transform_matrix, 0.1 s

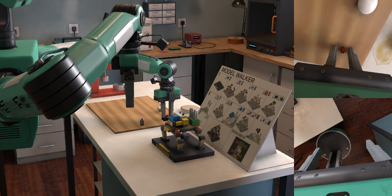R 398 -298 1111, 0 0 -100, -14 -99 0, 110. L 677 342 822, 0 -1 -100, 96 28 0, 26. Base. Camera 215 -1369 1425, 20 94 -28, 98 -21 -1
right matrix: 0.990 -0.141 0.000 0.398 -0.141 -0.990 0.003 -0.298 0.000 -0.003 -1.000 1.111; gripper: 0.110
left matrix: -0.276 0.961 0.004 0.677 0.961 0.276 -0.007 0.342 -0.007 0.002 -1.000 0.822; gripper: 0.026
base: 0.000 0.000 0.000

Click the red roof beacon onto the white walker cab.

right matrix: 0.990 -0.141 0.000 0.397 -0.141 -0.990 0.004 -0.298 0.000 -0.004 -1.000 1.111
left matrix: -0.275 0.961 0.005 0.677 0.961 0.275 -0.007 0.342 -0.008 0.003 -1.000 0.822; gripper: 0.000
